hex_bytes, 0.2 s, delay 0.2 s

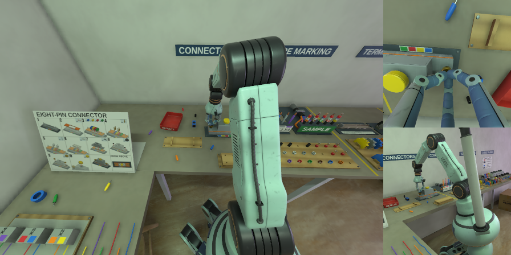R 120 526 565, 0 100 0, -89 0 46, 0, tips 0 -7 147, 9 3 147, -4 6 147. Base. Head -45 45. Camera 609, 0 71 71, 100 0 0

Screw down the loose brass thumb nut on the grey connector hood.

7FE80088E8018026B3FFF800800800800800800800800800800800800800800
